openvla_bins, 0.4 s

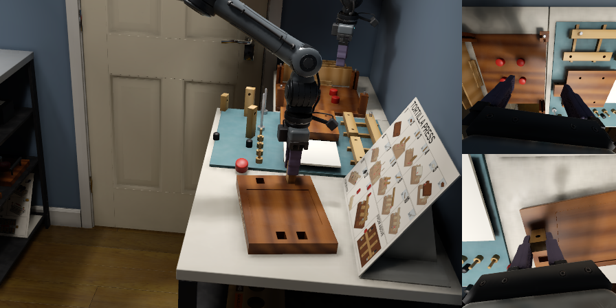R 159 34 1490, -6 89 44, 8 45 -89, 29. L 379 -327 1948, -6 89 45, -25 42 -87, 94. Base. Camera 759, 5 -89 -45

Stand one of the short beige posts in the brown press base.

126 134 133 128 128 128 1 128 128 128 128 128 128 255 128 128 128
